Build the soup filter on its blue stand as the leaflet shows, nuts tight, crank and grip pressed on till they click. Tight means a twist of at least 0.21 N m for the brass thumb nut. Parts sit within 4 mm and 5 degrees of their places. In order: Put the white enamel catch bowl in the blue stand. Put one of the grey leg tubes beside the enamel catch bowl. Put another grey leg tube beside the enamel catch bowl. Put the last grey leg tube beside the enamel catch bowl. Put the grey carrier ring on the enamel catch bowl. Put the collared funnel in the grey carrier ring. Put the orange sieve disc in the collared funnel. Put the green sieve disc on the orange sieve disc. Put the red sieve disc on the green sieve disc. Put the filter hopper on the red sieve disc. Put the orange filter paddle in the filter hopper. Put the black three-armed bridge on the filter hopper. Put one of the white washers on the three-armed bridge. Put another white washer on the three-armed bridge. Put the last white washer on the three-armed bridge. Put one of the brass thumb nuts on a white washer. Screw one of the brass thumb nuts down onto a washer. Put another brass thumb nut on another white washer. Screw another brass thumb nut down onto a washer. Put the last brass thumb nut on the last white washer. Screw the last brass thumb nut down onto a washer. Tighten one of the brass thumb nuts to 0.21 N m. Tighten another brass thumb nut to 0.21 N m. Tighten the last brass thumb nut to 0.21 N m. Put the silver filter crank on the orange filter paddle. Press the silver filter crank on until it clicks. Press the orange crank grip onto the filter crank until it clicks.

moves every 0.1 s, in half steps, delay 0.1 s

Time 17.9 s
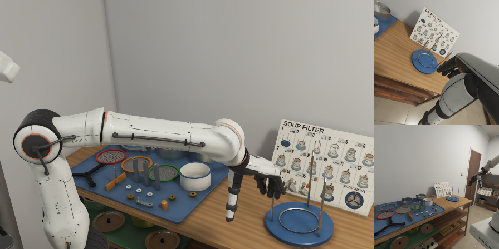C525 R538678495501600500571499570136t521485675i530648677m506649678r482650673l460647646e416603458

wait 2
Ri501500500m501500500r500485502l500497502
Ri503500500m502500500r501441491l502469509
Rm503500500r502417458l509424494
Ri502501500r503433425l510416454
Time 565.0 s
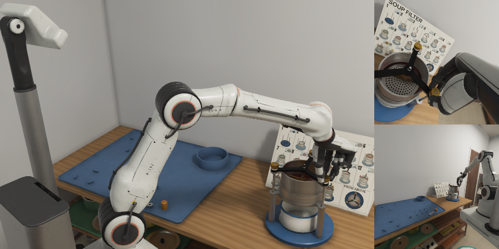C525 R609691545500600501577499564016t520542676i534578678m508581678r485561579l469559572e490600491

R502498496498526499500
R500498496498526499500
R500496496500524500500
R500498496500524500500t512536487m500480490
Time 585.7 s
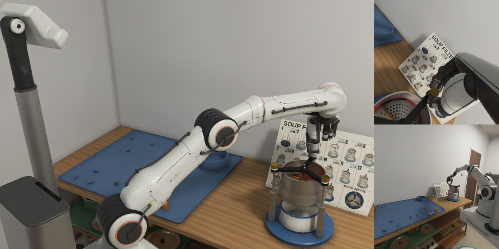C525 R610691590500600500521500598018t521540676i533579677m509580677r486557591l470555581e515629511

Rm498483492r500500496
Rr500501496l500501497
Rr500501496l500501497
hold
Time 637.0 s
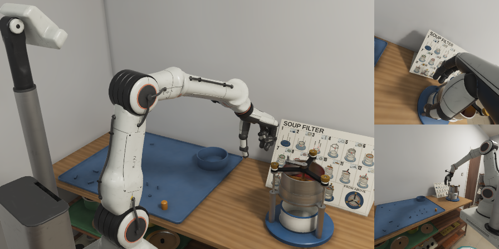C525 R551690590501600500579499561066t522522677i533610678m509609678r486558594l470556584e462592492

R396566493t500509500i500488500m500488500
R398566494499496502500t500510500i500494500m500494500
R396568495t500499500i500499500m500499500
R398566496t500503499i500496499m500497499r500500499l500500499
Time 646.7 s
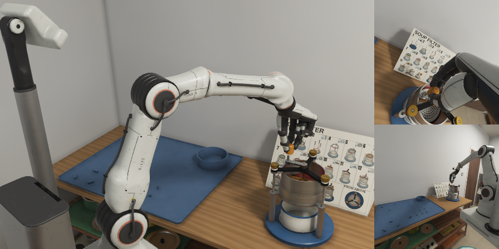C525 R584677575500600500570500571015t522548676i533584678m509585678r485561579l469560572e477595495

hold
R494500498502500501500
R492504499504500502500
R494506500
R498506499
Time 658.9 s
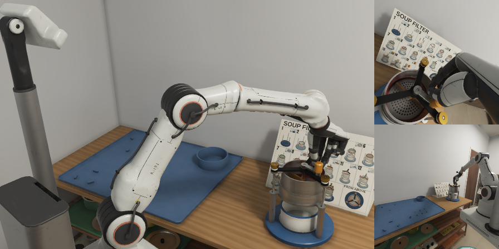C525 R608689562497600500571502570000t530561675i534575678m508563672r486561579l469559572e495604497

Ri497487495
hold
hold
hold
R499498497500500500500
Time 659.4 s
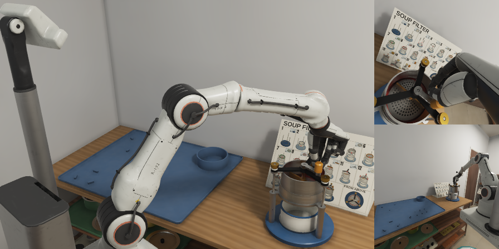C525 R608689563497600500571502570000t530561675i534576678m508563672r486561579l469559572e495605497

hold
Ri497488495
Rt495519491i497489495
R498498499t495518491
hold
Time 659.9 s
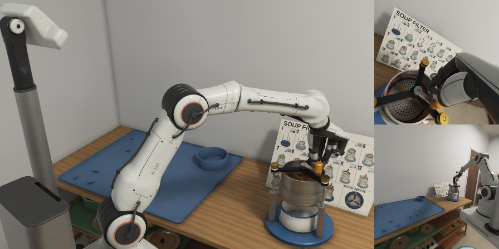C525 R608689563497600500571502570000t529561675i533576678m508563672r486561579l469559572e495605497

Rt495516492i498489496l499500500
hold
Rt496515492i498490496
Rt496509494i499494497m500503501r500499501l501499501
Rt494491499i501507500m501517504r500497506l501500504
Rt494473502i502519502m501524504r500497511l502497509
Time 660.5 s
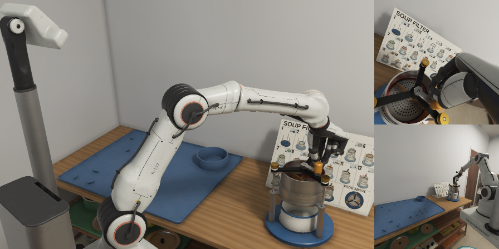C525 R608689563497600500571502570000t527563672i534577678m508564672r486561580l468559573e495604497

Rt494468504i502519502m501528505r500497511l501497510
Rt494472504i500516500m500518502r500499507l501498507
Rt494481503i499507499l501499503
Rt493486502i499502499r500500502l501500502
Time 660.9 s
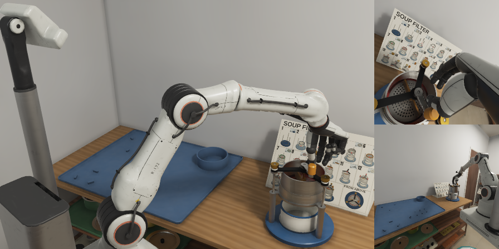C525 R607688564497600500572502570038t525538675i535599679m509595677r486557592l469556583e495605498

Rt492488502
Rt491491502i500499500
Rt490493502i500499500
Rt490494501
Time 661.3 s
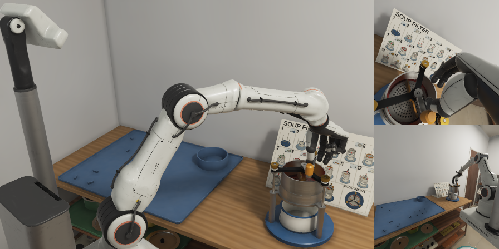C525 R608688564497600500572502569043t525533677i534599678m509597677r486557594l470556585e495605498

Rt490495500i500499500
R500500496t501504500
R499492497t505506499
R497484497t506506499i499499500
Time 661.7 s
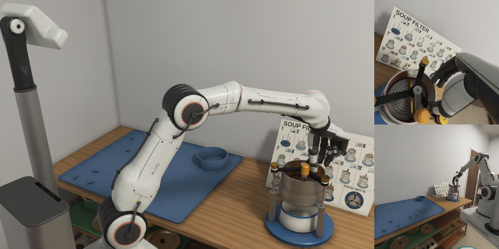C525 R608689562497600500571502570046t517531678i534598678m509597677r486557594l470556585e495605497

R496472498t503504499
R489456489
R475438476
R458424461
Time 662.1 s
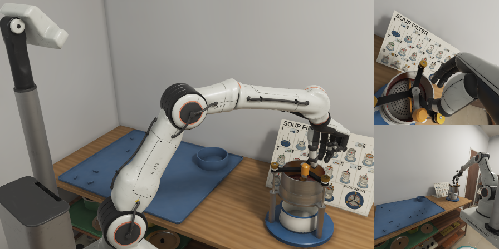C525 R607684562497600500571502570040t521535677i533597678m509597677r486557594l470556585e493603496

R447420450
R447426450
R452434454
R458446461
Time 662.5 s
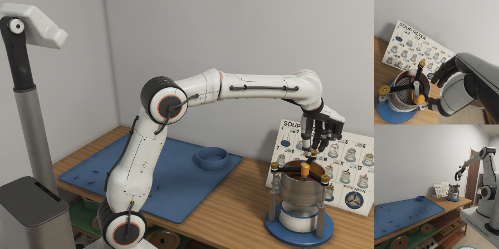C525 R598667552499600501571500570040t521536677i533597678m509597677r486557594l470556585e481596490

R465454466
R474464474
R480472481
R488484488
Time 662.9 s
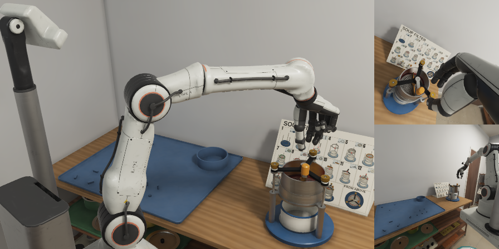C525 R590656544498600501571501570040t521536677i533597678m509597677r486557594l470556585e471593485

hold
hold
R498500499
hold
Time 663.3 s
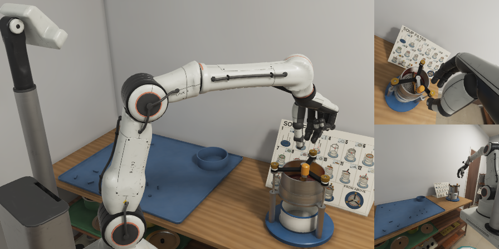C525 R589655543498600500571501570040t521536677i533597678m509597677r486557594l470556585e471593485

R498500499500502500500
R500504504500510500500
R502512510500520500500
R505520513498528499500
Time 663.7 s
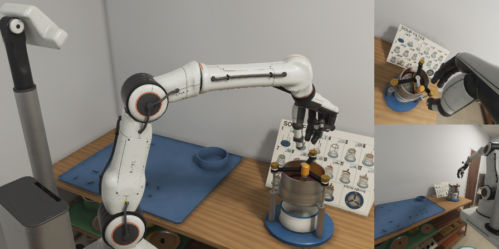C525 R589656544497600501575502566040t521536677i533597678m509597677r486557594l470556585e471592485

R506526516499534497500
R507526518499536497500
R506524516499536497500
R508524517497536497500
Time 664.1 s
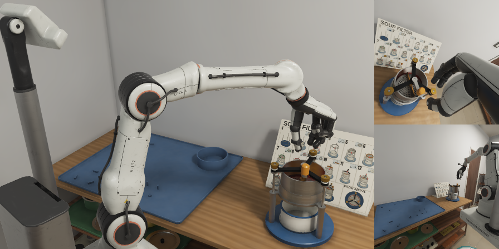C525 R591662548497600501591502542040t521536677i533597678m509597677r486557594l470556585e470592487

R506524516497536497500
R505522515499534497500
R504522510500532496500
R503534508497524497500
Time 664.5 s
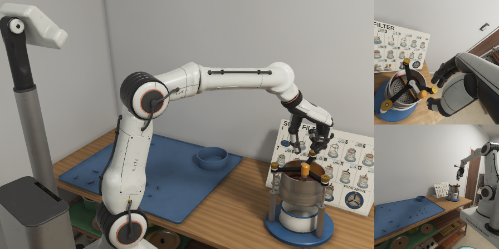C525 R593667551498600501598501520040t521536677i533597678m509597677r486557594l470556585e471593490

R501546507498514499500
R501546503498510499500
R500532500499506497500
R498514499
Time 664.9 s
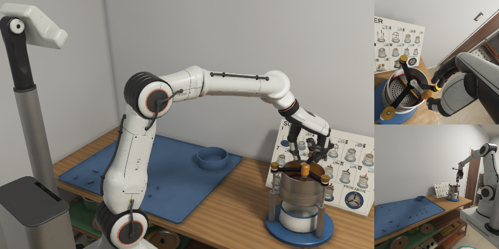C525 R594677553500600500600500508040t521536677i533597678m509597677r486557594l470556585e473594492

R496502498500502500500
hold
hold
R499510497
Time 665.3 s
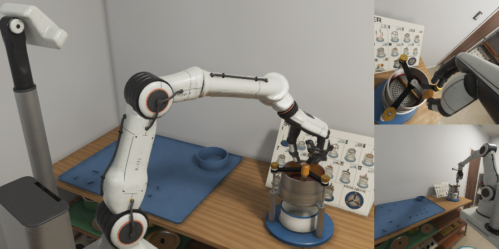C525 R593677553500600500600500508040t521536677i533597678m509597677r486557594l470556585e473594493

R499522497
R499528497
R497526497
R497520497
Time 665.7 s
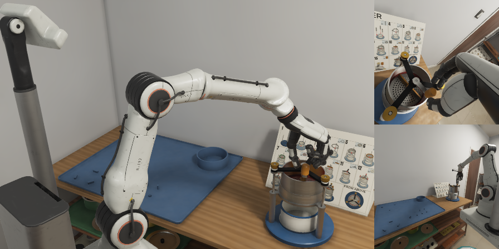C525 R593682552500600500600501508040t521536677i533597678m509597677r486557594l470556585e474594493

R499512497
R498504499
hold
hold
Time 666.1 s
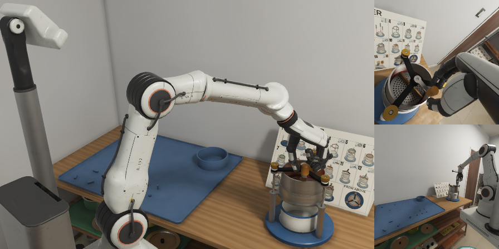C525 R593685552500600500600500508040t521536677i533597678m509597677r486557594l470556585e474594493

hold
Rt500504500i500494500m500496501
hold
Rt500504500i500494499m500495500
Rt500504500i500494500m500494500
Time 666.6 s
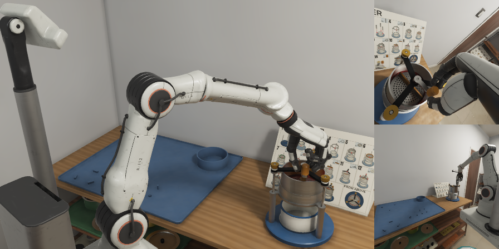C525 R593685552500600500600500508031t521540677i533591678m509593678r486557594l470556585e474594493

Rt500504500i500495500m500494500
Rt500504500i500495500m500495500
Rt500504500i500494500m500494500
Rt500504500i500497500m500494500
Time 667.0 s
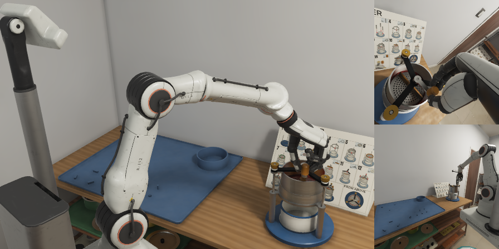C525 R593685552500600500600500508020t521544677i534585679m509585678r486557594l470556585e474594493

Rt500499500i500500499m500494500
Rt500506498i499496498m500498498r500500499l500500499
Rt501515496i499491498m500495497r500500496l500500496
Rt501520494i499490497m500494496l501500496
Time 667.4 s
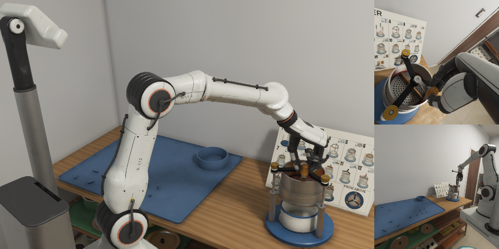C525 R593685552500600500600500508018t521544676i534584678m509583678r486557592l470556583e474594493

Rm499493497r500500496l501501496
Ri498490497m499492497r500500496l501501496
Rt502518495r500500496
Ri498489497m500492496r500501496l501501497
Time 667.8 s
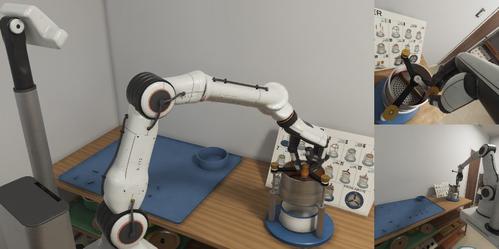C525 R593685552500600500600500508016t521546676i534584678m508582678r486557587l470557578e474594493

Rt502519494r500501496l500501497
Rt502520494m500492496r500501496l500501497
Ri497489496r499501496l500501497
R499498497500496500500t502521494m500491496l500501497
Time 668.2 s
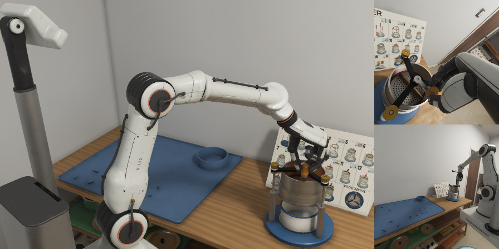C525 R593685552500600500600500508016t521546676i534583678m509582678r486558582l470558574e474594493

R503498497500492500500r499502498
R506498496500486500500t502522493i498488496l500501499
R508498497500480500500t503523493r500502499
R510500498502476501500t503524492i497487495m499490495r500502499
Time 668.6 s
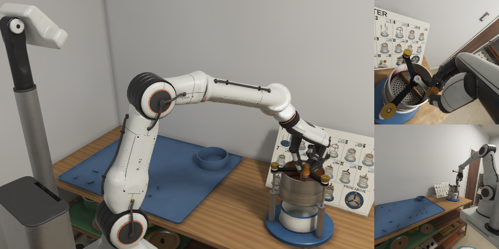C525 R595685552500600499598500518016t521546676i535583678m509582677r486560580l469559572e475595493

R512500497502472501500t503525492
R513500499502470501500
R513500499500472500500
R513498501501472498500
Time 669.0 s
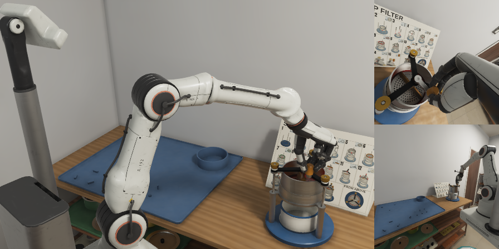C525 R598685552499600499592501538015t522546676i534583678m509582677r486561579l469560572e478595492

R513498501503472499500
R513500501502472501500
R513500501502470501500
R511498505502470501500
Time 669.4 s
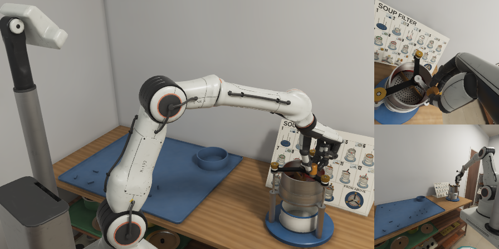C525 R601685553500600499582501558015t522546676i534583678m509582677r486561579l469560572e483597492

R511498505503472499500
R511500505503472499500
R511500505502472501500
R512500507502472501500
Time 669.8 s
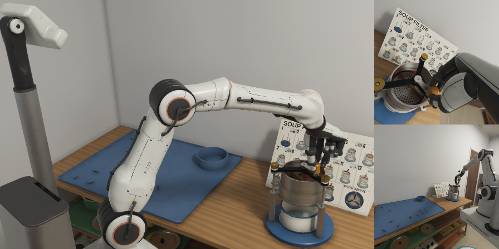C525 R604685554501600499569500572015t522546676i534583678m509582677r486561579l469560572e487599492

R509498508502472501500
R508498508502472501500
R510500507502472501500
R509500508502472501500
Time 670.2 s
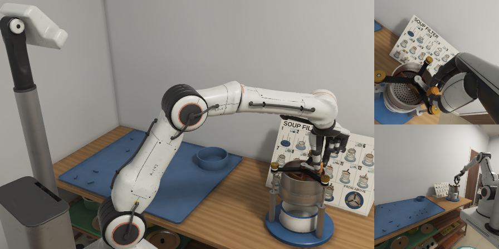C525 R606685556501600500551500586015t522546676i534583678m509582677r486561579l469560572e495603493

R507500509500474500500
R503498508500478500500
R502498505502482501500
R503500503501486503500
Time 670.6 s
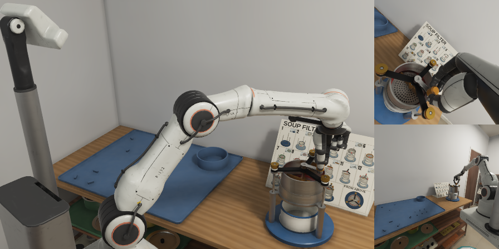C525 R608685558501600500533500594015t522546676i534583678m509582677r486561579l469560572e503609495

R503500503499488502500
R501500503500492500500
hold
hold
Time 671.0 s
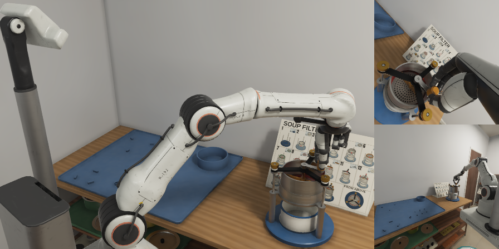C525 R609685559500600500527500596015t522546676i534583678m509582677r486561579l469560572e506612496

Rt501519494i498490496m500493497
Rt500506498i499496499m500498499
Rt500499500i500501500m500501500
Rt500499500i500501500m500501500
Rt500498500i500502500m500502500
Rt500498500i500502500m500502500
Rt500495500i500507500m500508500r500499502l500499502
Rt500491500i500511500m500514500r500500505
